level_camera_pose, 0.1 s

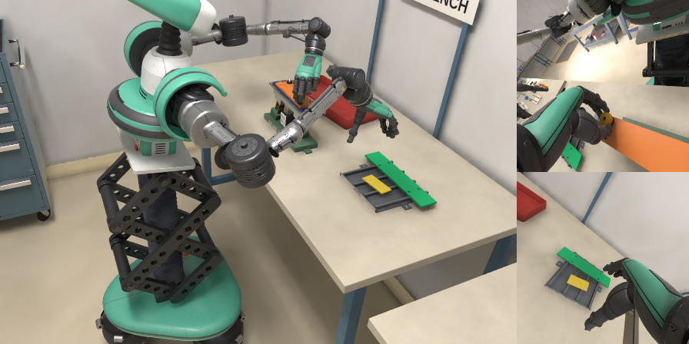R 322 681 1136, 1 100 0, 92 -1 40, 96, tips 15 -12 123, 21 106 124, 4 106 125, -13 107 122, -28 104 102. L 157 708 1415, 0 100 1, 35 -1 93, 21, tips 14 -27 124, 24 -64 126, 6 -63 125, -10 -40 65, -21 -39 59. Base. Camera 1750, 1 58 81, 100 -2 0
R580670534501600500592499540096t500500500i500500500m500500500r500500500l500500500 L539677604500600501535499593021t500500500i500500500m500500500r500500500l500500500 B500500500

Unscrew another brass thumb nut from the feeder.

L539677604500600501491499600005t502487497i499507498m500505498r500500497l501500497
